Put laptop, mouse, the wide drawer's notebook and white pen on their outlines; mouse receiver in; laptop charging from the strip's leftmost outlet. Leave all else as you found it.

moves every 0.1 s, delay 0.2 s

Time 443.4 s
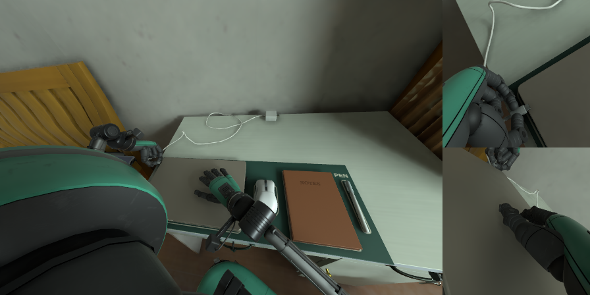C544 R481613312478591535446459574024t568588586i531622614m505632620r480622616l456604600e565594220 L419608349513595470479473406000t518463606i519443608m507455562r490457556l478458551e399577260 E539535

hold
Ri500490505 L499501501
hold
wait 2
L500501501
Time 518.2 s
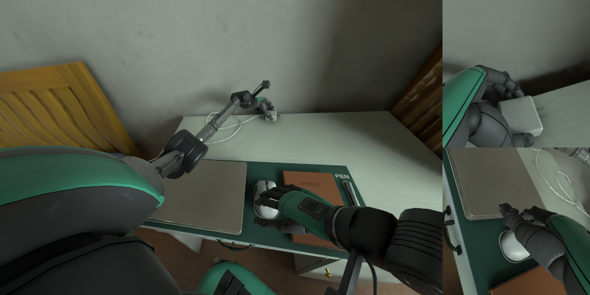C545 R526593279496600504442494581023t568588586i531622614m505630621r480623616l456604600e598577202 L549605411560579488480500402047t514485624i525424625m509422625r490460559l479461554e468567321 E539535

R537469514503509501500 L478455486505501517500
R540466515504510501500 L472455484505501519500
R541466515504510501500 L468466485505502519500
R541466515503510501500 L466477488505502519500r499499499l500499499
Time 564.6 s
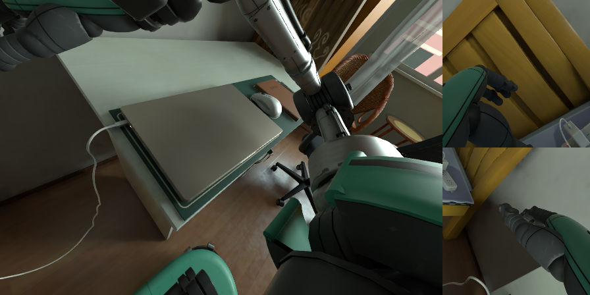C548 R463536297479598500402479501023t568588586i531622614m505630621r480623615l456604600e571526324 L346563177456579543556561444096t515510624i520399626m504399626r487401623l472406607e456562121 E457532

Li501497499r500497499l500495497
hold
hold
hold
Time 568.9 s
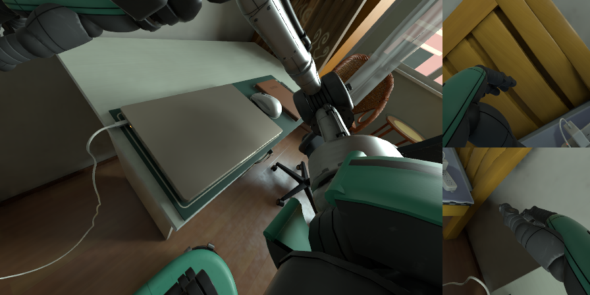C548 R463536297479598500402479501023t568588586i531622614m505630621r480623615l456604600e571526324 L346563177456579543556561444096t515512623i521396625m504394625r487393622l472395602e456562121 E457532

done
